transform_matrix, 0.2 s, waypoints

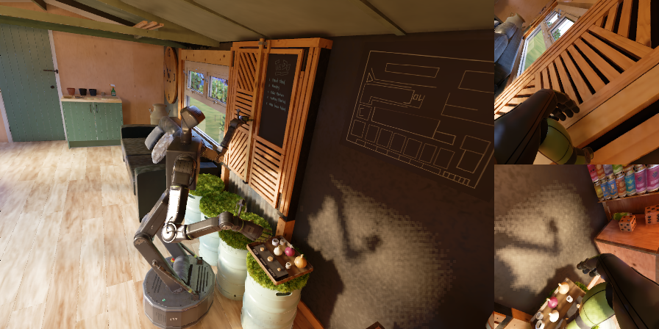R 448 -402 1020, 45 76 -47, 81 -57 -14, 96, tips 15 -12 123, 21 106 124, 4 106 125, -13 107 122, -28 104 102. L 465 672 1347, 91 41 -1, 41 -91 -2, 61, tips 15 -9 124, 21 -85 125, 4 -85 125, -12 -86 122, -27 -88 109. Base. Camera 207 -1434 1761, 12 92 -37, 99 -9 11
right matrix: 0.376 0.808 0.454 0.448 0.318 -0.572 0.756 -0.402 0.871 -0.140 -0.472 1.020; gripper: 0.096; thumb: 0.015 -0.012 0.123; index: 0.021 0.106 0.124; middle: 0.004 0.106 0.125; ring: -0.013 0.107 0.122; little: -0.028 0.104 0.102
left matrix: 0.019 0.414 0.910 0.465 -0.009 -0.910 0.415 0.672 1.000 -0.016 -0.014 1.347; gripper: 0.061; thumb: 0.015 -0.009 0.124; index: 0.021 -0.085 0.125; middle: 0.004 -0.085 0.125; ring: -0.012 -0.086 0.122; little: -0.027 -0.088 0.109
base: 0.000 0.000 0.000

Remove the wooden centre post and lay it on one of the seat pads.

right matrix: 0.375 0.808 0.454 0.448 0.318 -0.572 0.756 -0.402 0.871 -0.139 -0.472 1.020
left matrix: 0.013 0.415 0.910 0.483 -0.009 -0.910 0.415 0.680 1.000 -0.014 -0.008 1.347; middle: 0.004 -0.084 0.125
